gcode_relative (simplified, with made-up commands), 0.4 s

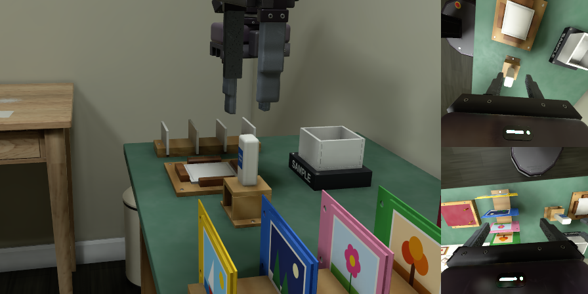R 419 -256 255, 0 0 -100, 0 100 0, 110. L 496 -17 169, 0 0 -100, 98 18 0, 48. Base. Camera 253 -773 355, 24 92 -31, 97 -25 3

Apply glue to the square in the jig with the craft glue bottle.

T1 G91 G1 X0.0 Y0.1 Z-0.4
T2 G91 G1 X-5.2 Y-30.3 Z-11.8 A-0.2 B0.2 C-9.3 S47.9
